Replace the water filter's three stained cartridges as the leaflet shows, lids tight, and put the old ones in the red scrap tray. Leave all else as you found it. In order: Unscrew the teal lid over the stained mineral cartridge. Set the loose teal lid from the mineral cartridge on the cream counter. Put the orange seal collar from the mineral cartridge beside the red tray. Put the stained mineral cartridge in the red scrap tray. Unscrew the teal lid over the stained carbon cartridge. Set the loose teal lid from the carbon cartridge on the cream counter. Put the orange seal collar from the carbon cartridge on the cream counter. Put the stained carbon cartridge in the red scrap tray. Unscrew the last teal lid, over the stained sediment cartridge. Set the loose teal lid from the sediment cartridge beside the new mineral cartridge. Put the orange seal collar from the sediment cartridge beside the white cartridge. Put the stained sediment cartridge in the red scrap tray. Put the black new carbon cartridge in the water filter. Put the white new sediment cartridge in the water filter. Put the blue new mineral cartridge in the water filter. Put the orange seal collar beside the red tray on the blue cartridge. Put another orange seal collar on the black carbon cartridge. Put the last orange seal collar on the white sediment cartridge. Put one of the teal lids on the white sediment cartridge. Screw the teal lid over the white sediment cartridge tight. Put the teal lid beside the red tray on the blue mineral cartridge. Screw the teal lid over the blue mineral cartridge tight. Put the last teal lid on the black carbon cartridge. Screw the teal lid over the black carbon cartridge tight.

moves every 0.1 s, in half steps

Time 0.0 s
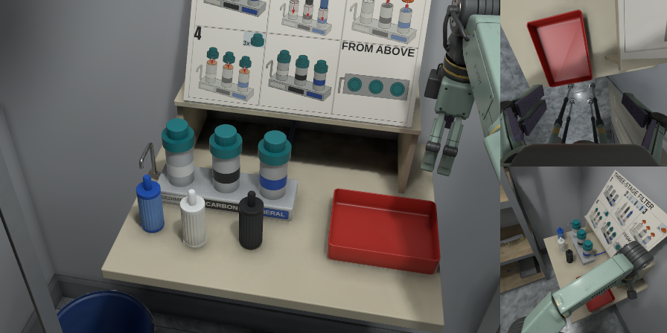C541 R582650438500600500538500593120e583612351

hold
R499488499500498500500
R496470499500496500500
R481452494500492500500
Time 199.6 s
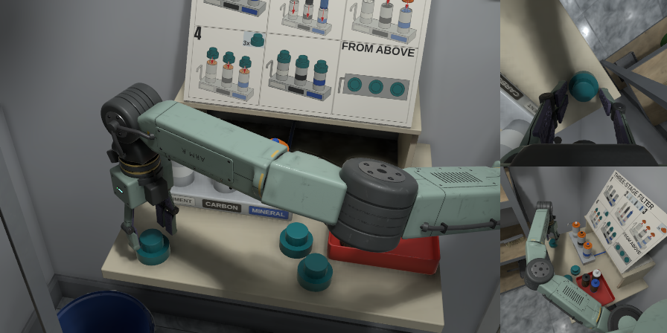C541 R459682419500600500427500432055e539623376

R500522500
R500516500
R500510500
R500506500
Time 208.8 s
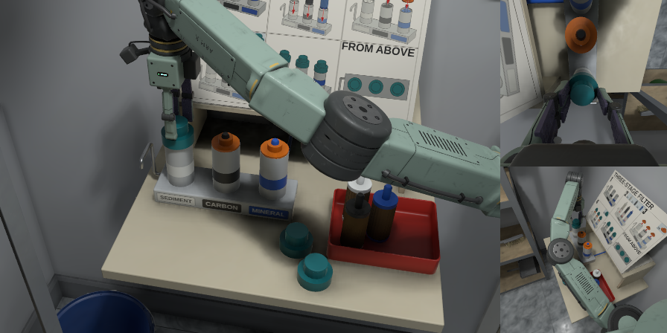C541 R469652459500600500489500401047e533616401

R501500501500388500500
R500502500500390500500
R500500500500388500500e504494498
R500500500500388500500
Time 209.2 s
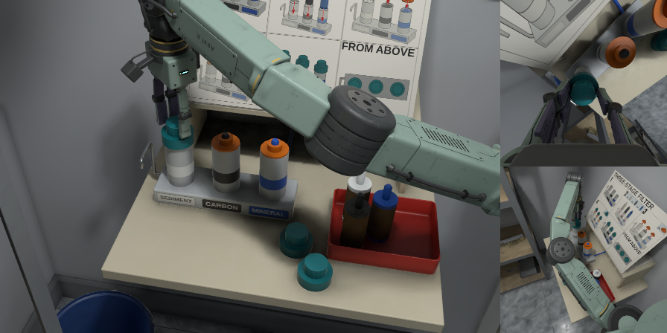C541 R469653459500600500565500424047e534614401

R500500500500386500500
R500502500500386500500
R500502500500392500500
R500502500500404500460
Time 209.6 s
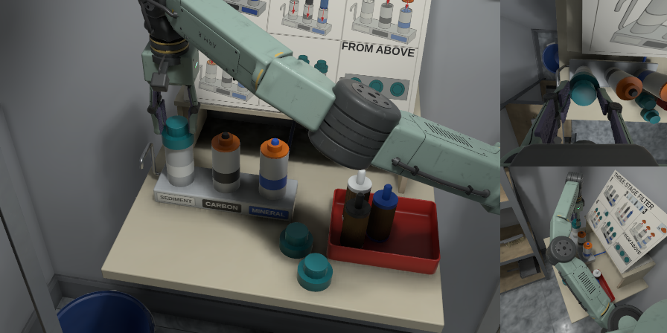C541 R469653459500600500600500494047e535612401

R500502500500442500460
R500500500500478500460
R500500500500498500460
hold
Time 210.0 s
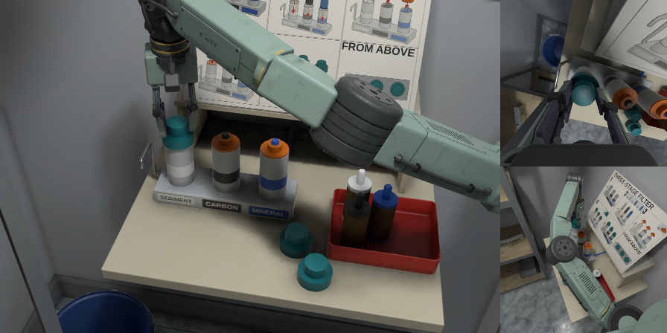C541 R469653459500600500599500511038e536611402

hold
R500500500500540500500
R500500500500582500500
R500500500500606500500
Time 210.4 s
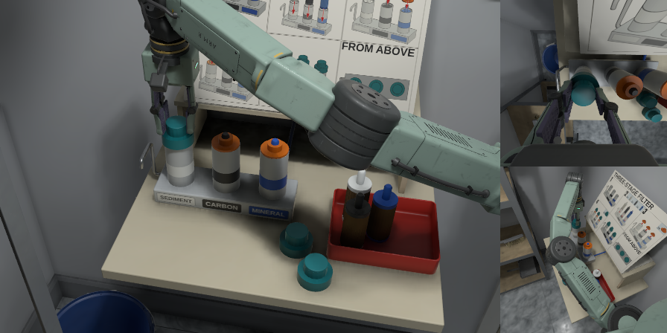C541 R469653459500600500599500483038e535612401

R500500500500612500500
R500500500500616500500
R500500500500614500500
R501500499500614500500
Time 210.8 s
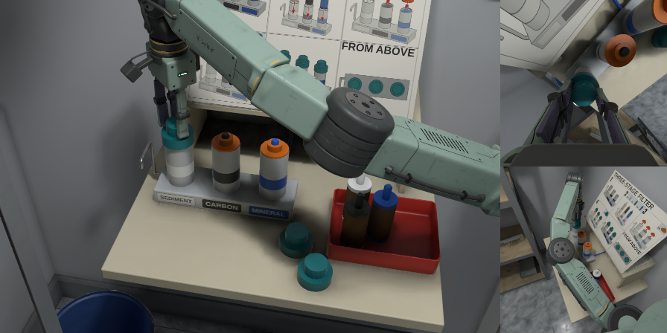C541 R469653459500600500545500411038e534615401

R501500499500612500500
R501500499500614500500
R501500499500614500500
R503500497500616500500
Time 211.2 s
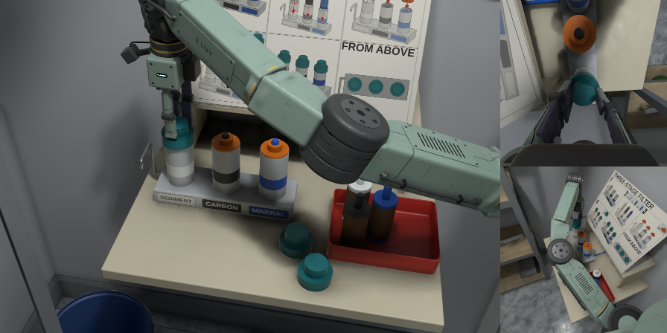C541 R468653460500600500464500407038e533617401

R503500497500616500500
R503500497500616500500
R503500497499614499500
R501500496499614499500
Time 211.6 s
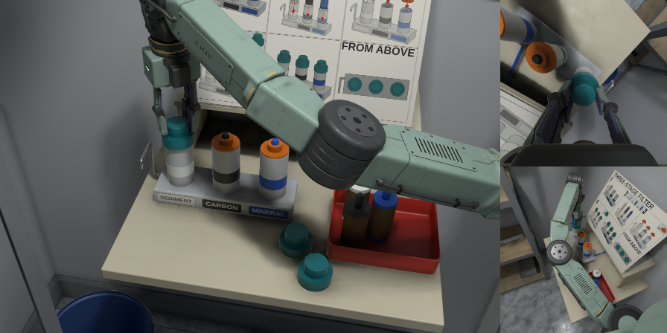C541 R469654460500600500406500465038e532620401

R501500496499614499500
R501500496499614499500
R500500494499614499500
R500500494499616499500
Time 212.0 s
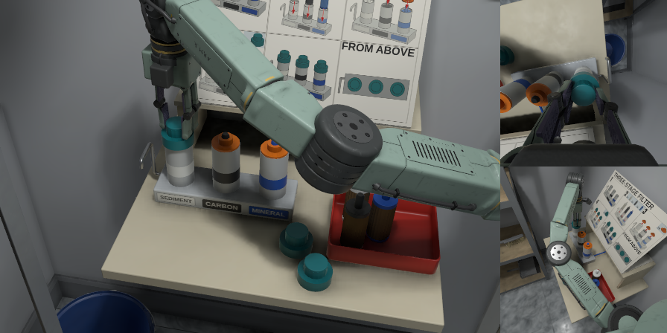C541 R469654460500600501411500546038e531622401

R500500494500614500500
R500500494500612500500
R498500496499614501500
R498500496499608501500
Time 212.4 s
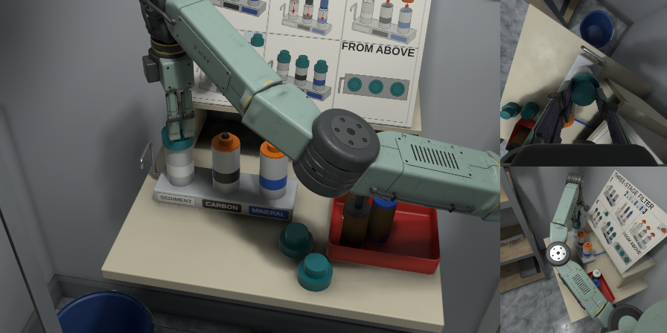C541 R469654460500600501474500597038e531623401

R498500496499594501510
R497500497499560501509
hold
R500498500500498500500
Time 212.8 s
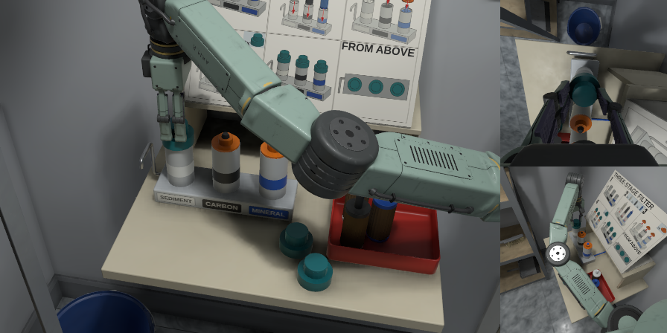C541 R469654459500600500510500600047e530624401

R500496500500482500500
R499496499500450500500
R500498500500418500500
R500500500500400500500
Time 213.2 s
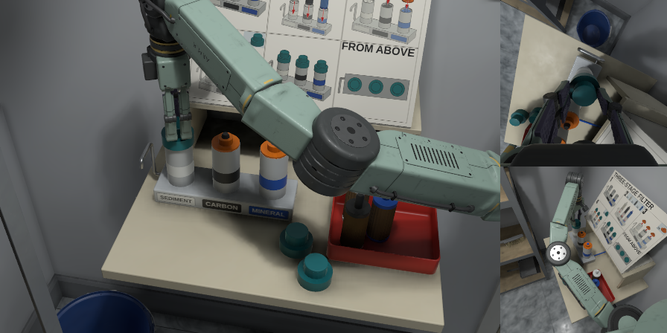C541 R469653459500600500468500595047e531623401

R500500500500390500500
R500500500500384500500
R500500500500386500500
R500500500500388500500
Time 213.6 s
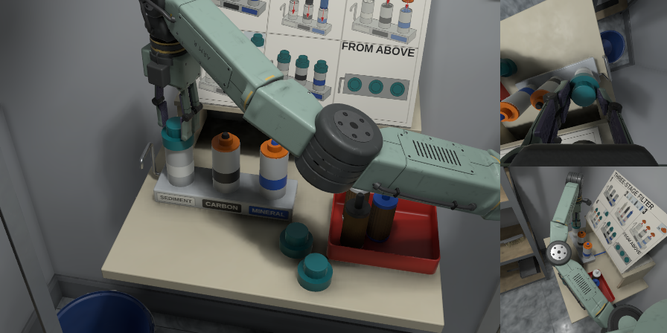C541 R469653459500600500408500540047e531621401

R500500500500388500500
R500500500500386500500
R500500500500384500500
R500500500500386500500
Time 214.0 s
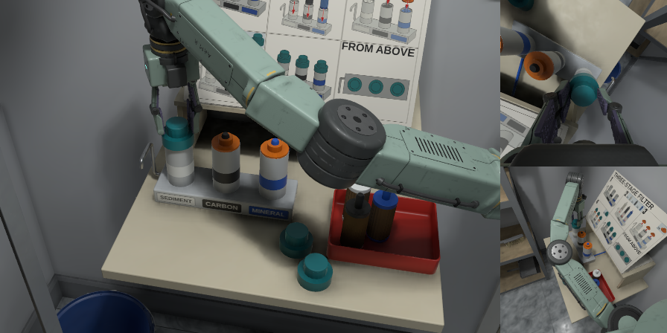C541 R469653459500600500409500459047e532620401

R500500500500386500500
R501500499500388500500
R501500499500386500500
R500500500500388500500
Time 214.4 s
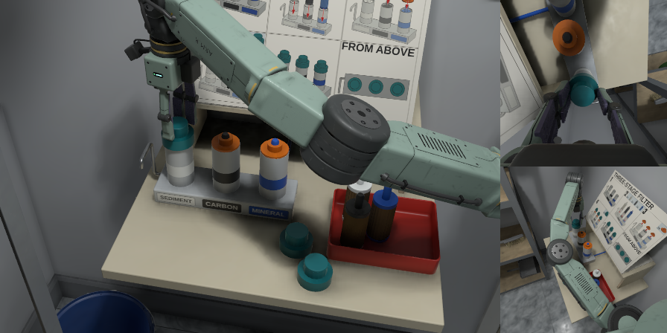C541 R469653459500600500469500405047e533617401

R499500501500386500500
R500500500500388500500e503494500
R500500500500386500500
R500500500500388500500
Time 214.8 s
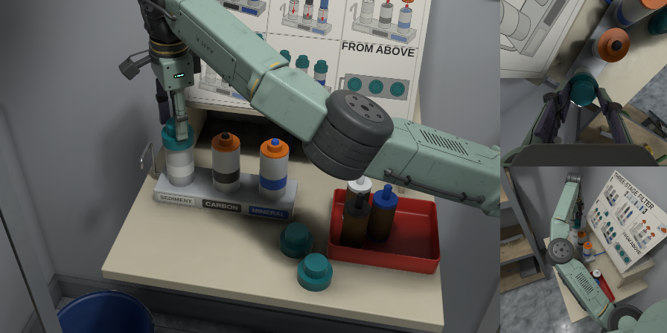C541 R469653459500600500548500412047e534615401

R500498500500388500500
R500500500500386500500
R500502500500386500500
R500504500500392500500
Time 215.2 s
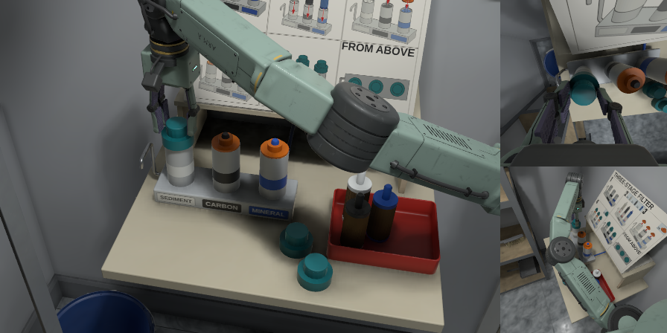C541 R469653459500600500597500476047e535613401

R500502500500406500460
R500502500500440500460
R500500500500478500460
R500500500500498500460
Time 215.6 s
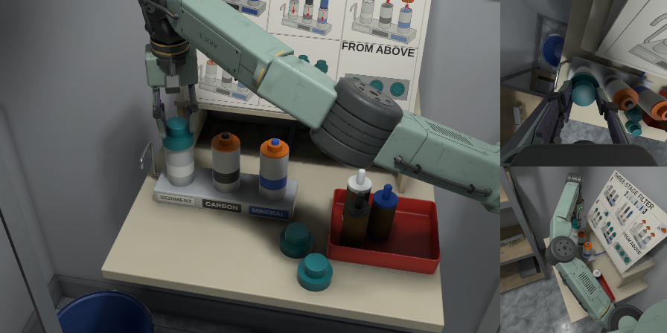C541 R469654459500600500599500512038e536611401

hold
hold
hold
hold
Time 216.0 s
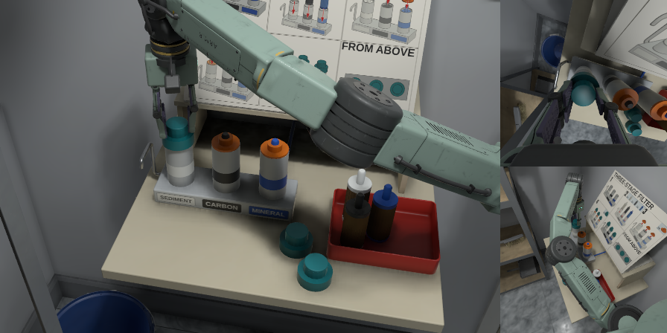C541 R469654459500600500599500512038e536611401

R500500500500542500500
R500500500500584500500
R500500500500604500500
R500500500500612500500
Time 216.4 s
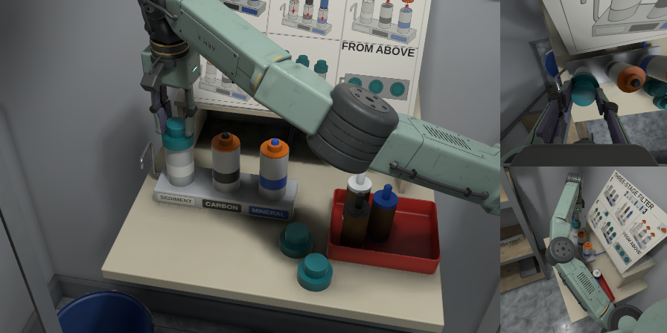C541 R469654459500600500589500454038e535613401

R500500500500614500500
R500500500500614500500
R501500499500616500500
R501500499500616500500
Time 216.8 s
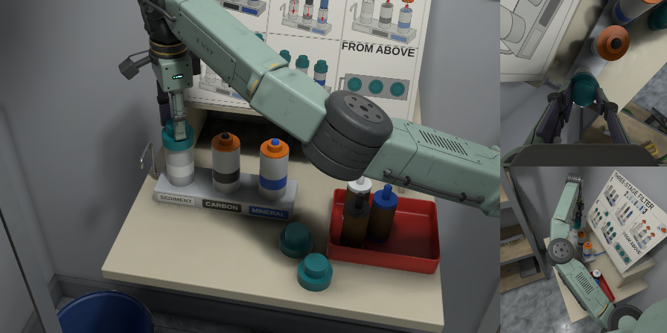C541 R469654459500600500535500406038e534616401

R501500499500614500500
R501500499500616500500
R503500497500616500500
R503500497500616500500
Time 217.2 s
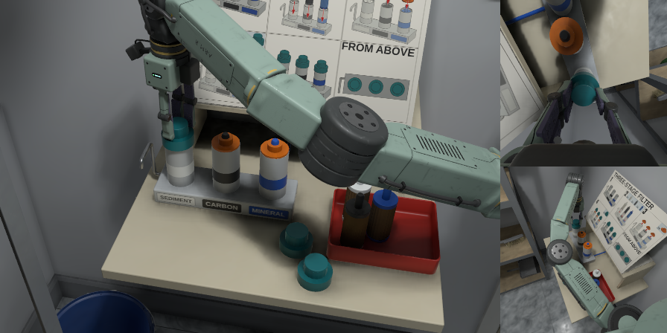C541 R469654460500600500445500417038e533618401

R503500497500614500500
R503500497499612499500
R501500496499612499500
R501500496499614499500
